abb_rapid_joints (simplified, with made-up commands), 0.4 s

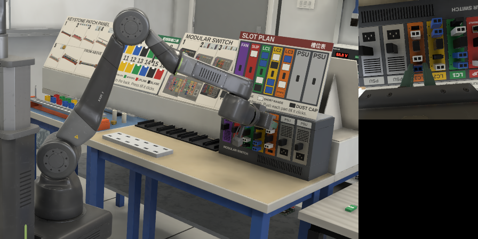R joints 57 33 75 80 42 -95, 531 -472 157, 92 -20 -34, 21 98 0, 18. Torso joints 286. Base. Camera -1108 -1045 574, 85 47 -24, 50 -86 7
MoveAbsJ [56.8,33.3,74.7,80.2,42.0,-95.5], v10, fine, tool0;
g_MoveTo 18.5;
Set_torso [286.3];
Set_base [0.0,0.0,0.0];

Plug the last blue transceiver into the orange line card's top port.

MoveAbsJ [56.8,33.3,74.7,80.1,42.0,-95.2], v10, fine, tool0;
g_MoveTo 33.5;
Set_base [-0.1,0.1,0.0];
